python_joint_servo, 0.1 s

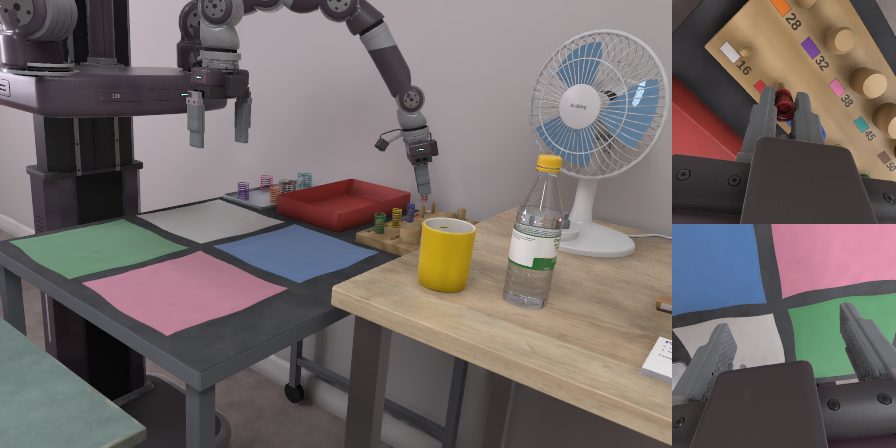R joints -31 18 23 111 0 28 31, 350 -12 245, 0 0 -100, 0 -100 0, 94. L joints 39 58 24 63 0 19 1, 482 527 97, 21 17 -96, 63 -77 0, 17. Torso joints 822. Base. Camera 1157 -701 421, -58 76 -30, 78 62 7
right.servo_j([-0.546, 0.322, 0.396, 1.939, -0.001, 0.484, 0.547])
right.gripper.move(0.094)
left.servo_j([0.675, 1.015, 0.415, 1.106, -0.005, 0.336, 0.015])
left.gripper.move(0.017)
torso.move(0.822)
base.move(0.000, 0.000, 0.000)

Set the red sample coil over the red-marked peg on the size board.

right.servo_j([-0.545, 0.323, 0.396, 1.939, 0.000, 0.484, 0.546])
left.servo_j([0.676, 1.022, 0.419, 1.103, 0.000, 0.324, 0.011])
left.gripper.move(0.015)
